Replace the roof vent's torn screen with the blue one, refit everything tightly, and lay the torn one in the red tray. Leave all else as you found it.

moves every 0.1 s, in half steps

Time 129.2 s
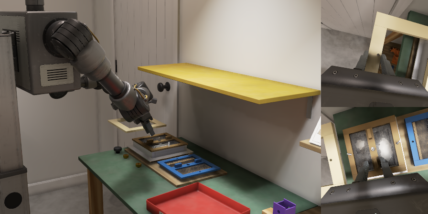C514 R489645702539589522549499413034e474591618 L455648776538590522550500414036e371593734

L487498518
hold
L500498500
hold
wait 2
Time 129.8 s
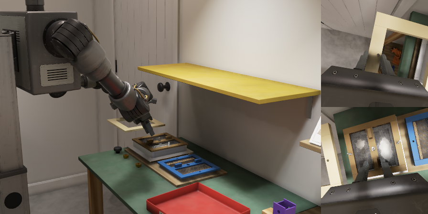C514 R489645702539589522550500413034e474591618 L454648778538590523550501414036e370592735

hold
R499514498500500500497
R499530498
R500538496
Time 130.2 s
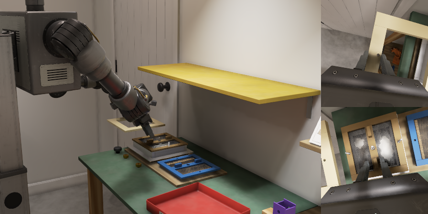C514 R488649702539590522550500413031e475590618 L454647778538590523550501414036e370592735

R501536497
R499528498
R499522498500498500500
hold
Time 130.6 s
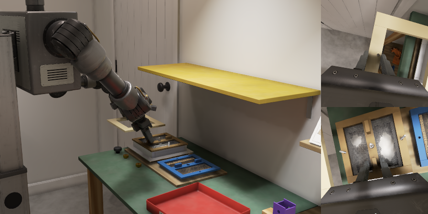C514 R488654702539590522550500414031e475590618 L454648778538590523550501414036e370592735

R502504499
R500500500
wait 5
R500500500500500500469
hold
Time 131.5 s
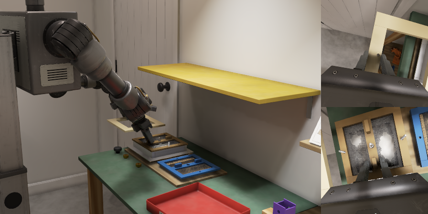C514 R488655702539590522550500414031e475590618 L454648778538590523550501414036e370592735

hold
hold
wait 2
R499498498
R499490498
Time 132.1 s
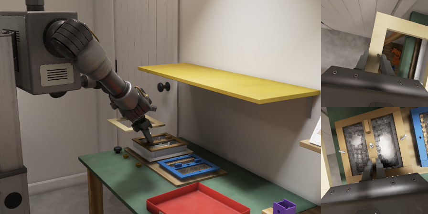C514 R488655702539590522550500414011e475590618 L454648778538590523550501414036e370592735

R499480498
R500472500
R500470500
R500470500
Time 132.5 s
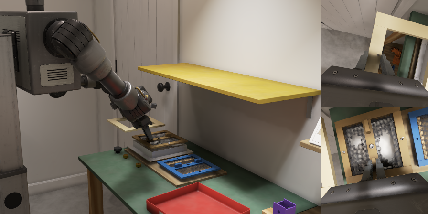C514 R488650702538590522550500414011e475590618 L454648778538590523550501414036e370592735

R500470500
R500472500
R499476498
R499484498
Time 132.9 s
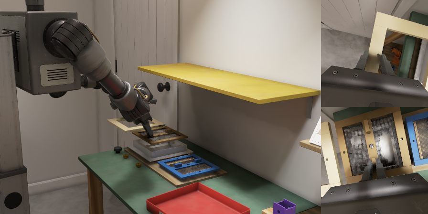C514 R488645702538590522550500414011e474591618 L454648778538590523550501414036e370592735

hold
hold
hold
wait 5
Re510488508
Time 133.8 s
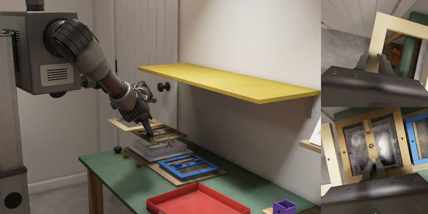C514 R488645702538590522550500414011e474591618 L454648778538590523550501414036e370592735

R500498500e521472518
Re529458527
Re530452528
Re531448530
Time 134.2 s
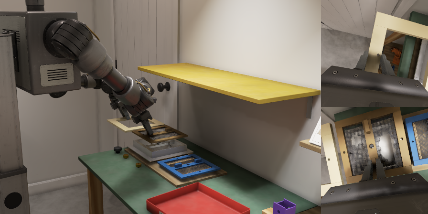C514 R488645702539589522550500414011e479584622 L454648778538590523550501414036e370592735

Re528444529
Re527442530
Re524440530
Re522438531
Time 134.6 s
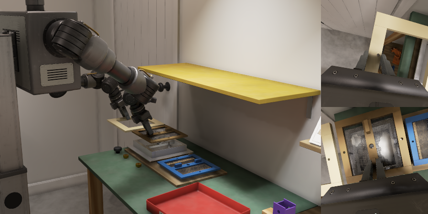C514 R488645702539590522550500414011e484574627 L454648778538590523550501414036e370592735

Re518438531
Re513436532
Re507442529
hold
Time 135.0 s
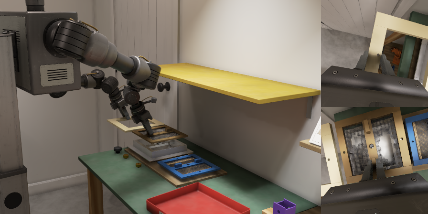C514 R488645702539590522550500414011e486562633 L454648778538590523550501414036e370592735

R499498498
hold
hold
R505498478
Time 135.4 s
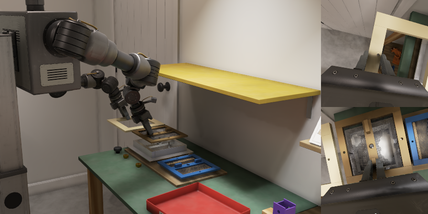C514 R488644702538590522550499414011e486560634 L454648778538590523550501414036e370592735

R510498453e538500466
R518498420e559502443
R523500402500498500500
R526500388
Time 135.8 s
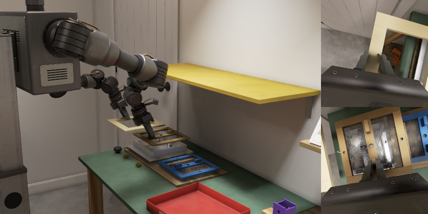C514 R490644692539590522550500414011e495561625 L454648778538590523550501414036e370592735

R526500384500496500500
R526498384e563490412 L499498498
R526500381e559478415
R527500383500498500500e554478411
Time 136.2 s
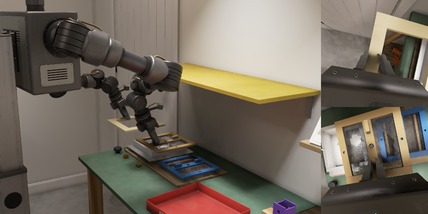C514 R496644668538589524552500415011e508560608 L454648778538590523550501414036e370592735

R526500381
R526500381499498498500
R526500381499498498500
R526500381500496500500
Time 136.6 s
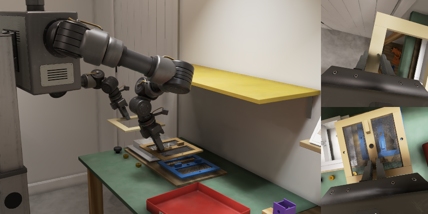C514 R501644648538589524553500415011e516558588 L454648778538590523550501414036e370592735

R526500381
R526498384500498500500
R527498383499498498500
R526500384
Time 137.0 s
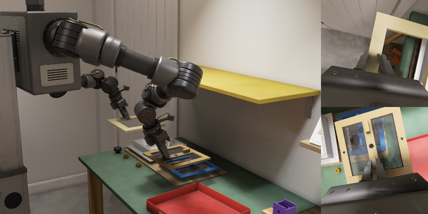C514 R506644626538589524555500416011e519556561 L454648778538590523550501414036e370592735

R526500381500498500500
R526498381
R526498381502496499500
R525502382
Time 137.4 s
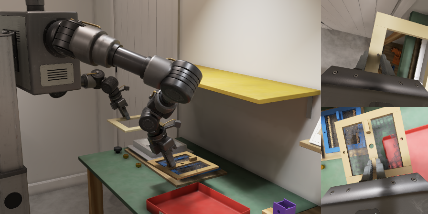C514 R512644600537590525556500417011e513551530 L454648778538590523550501414036e370592735

R526506384
R527514386500498500500
R527522386
R526532388499496498500
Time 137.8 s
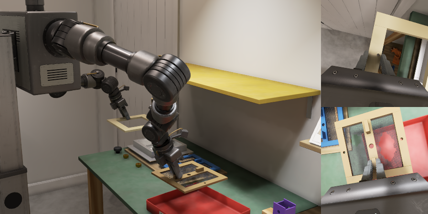C514 R516646581536590525558500418011e503544509 L454647778538590523550501414036e370592735

R524538392
R521538403
R519534414502498499500
R513524435
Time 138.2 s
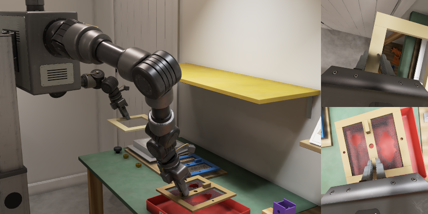C514 R521654559537589526559499419011e497541501 L454647778538590523550501414036e370592735

R510516456
R504508481
hold
R499500498
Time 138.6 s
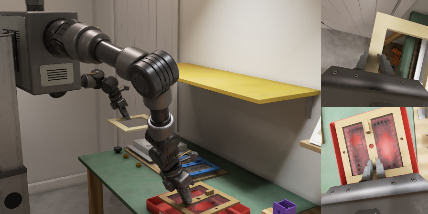C514 R523657553537589526560499420011e495541500 L454648778538590523550501414036e370592735

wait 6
R498498501
hold
hold
R500498500
hold
hold
R499520503
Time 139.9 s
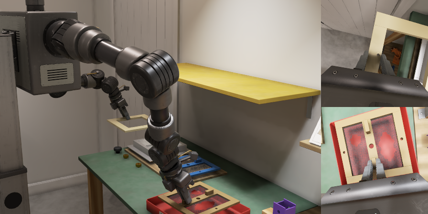C514 R522657554537589526559499420011e495541500 L454648778538590523550501414036e370592735

R498542504
R496556505e522538534
R498550501e517536530
R501538502
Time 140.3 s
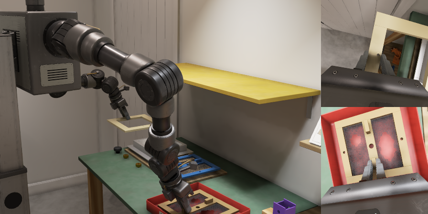C514 R522665554537589527560500420011e498547505 L454648778538590523550501414036e370592735

R499526498
R499514498
hold
hold
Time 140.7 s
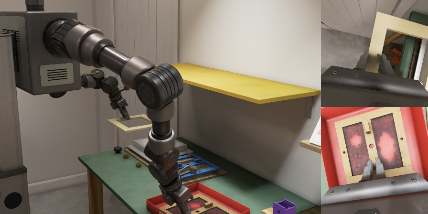C514 R522669554536589526559500420011e499550507 L454647778538590523550501414036e370592735

hold
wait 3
R500500500500500500527
hold
hold
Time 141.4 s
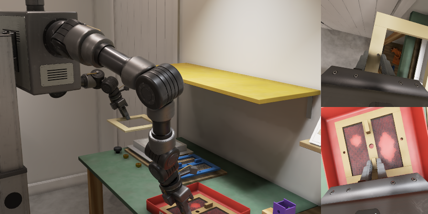C514 R522669554536589526559500420015e499550507 L454648778538590523550501414036e370592735

hold
hold
hold
hold
R500492500
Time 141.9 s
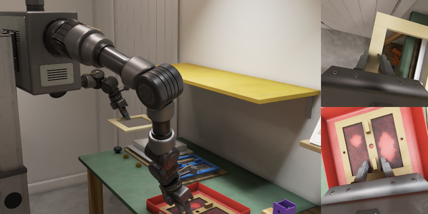C514 R522669554536589526559500420038e499550507 L454648778538590523550501414036e370592735

R500484500
R500474500
R498470501
R499458506
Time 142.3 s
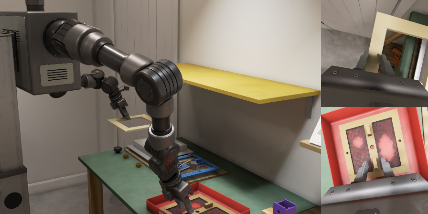C514 R522664554536589526559500420038e498547505 L454648778538590523550501414036e370592735

R500448514500502500500
R500450545498504501500
R498464579498504501500
R497480611498504501500
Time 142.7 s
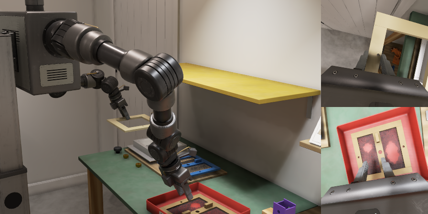C514 R522656564537590525558499418038e499543504 L454647778538590523550501414036e370592735

R497492621498504501500
R497498625499504503500
R499498624e552536593
R499498624501504502500
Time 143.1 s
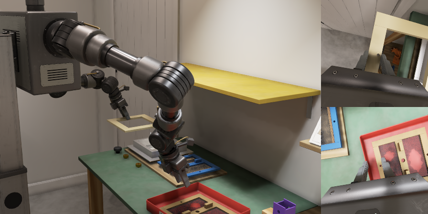C514 R521655588536590524556500417038e507551518 L454647778538590523550501414036e370592735

R498498623498504501500
R497498621498504501500
R497496625498504501500
R497498621
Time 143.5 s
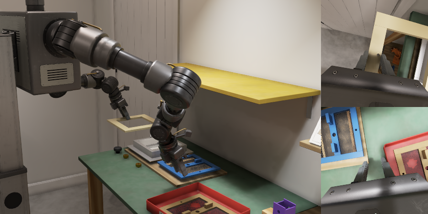C514 R521655611536591522554500416038e515557539 L454648778538590523550501414036e370592735

R498498623498504501500
R497500621498504501500
R497498621501504502500e505516627
R496498609e498510613
